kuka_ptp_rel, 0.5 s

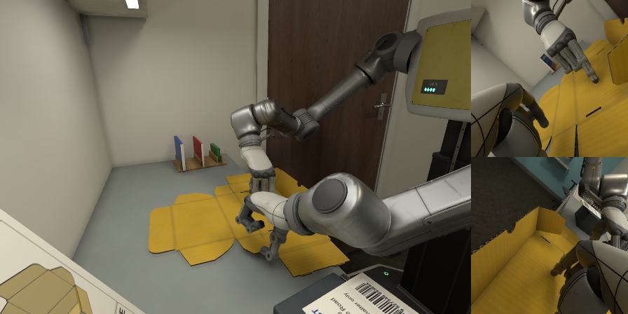R joints 38 26 -29 93 69 -82 -46, 638 -100 15, 5 2 -100, 2 100 2, 70, tips 9 -10 132, 16 106 136, 6 47 80, -11 43 71. L joints 73 43 -108 76 33 19 37, 730 60 26, 26 -32 -91, -21 91 -37, 33, tips 14 -14 123, 17 -80 124, 7 -47 80, -11 -44 72. Torso joints 766. Base. Camera 892 441 343, -30 -90 -32, -95 32 -2

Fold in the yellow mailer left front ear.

R: PTP_REL {A1 0.10, A2 -0.07, A3 -0.02, A4 -0.30, A5 0.04, A6 0.05, A7 -0.15}
R: GRIP(54.8)
R: SET_index({index_x 0.0, index_y 2.1, index_z -0.8})
L: PTP_REL {A1 -2.96, A2 1.29, A3 5.36, A4 0.74, A5 0.42, A6 3.40, A7 -2.79}
L: GRIP(19.2)
L: SET_thumb({thumb_x 1.5, thumb_y -6.2, thumb_z -1.2})
